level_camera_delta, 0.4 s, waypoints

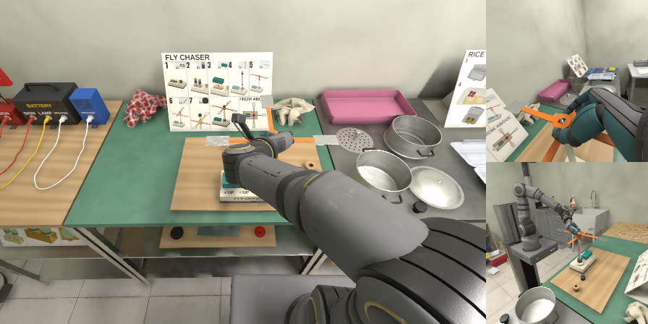R 77 428 445, -13 57 81, 99 -1 16, 15, tips 13 20 104, 13 59 105, 5 37 53. Base. Head 1 50. Camera 697, 0 77 64, 100 0 0

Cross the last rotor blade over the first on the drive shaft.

R500505500497500504485t500512497i502487497m500500500 B500500500 E500500
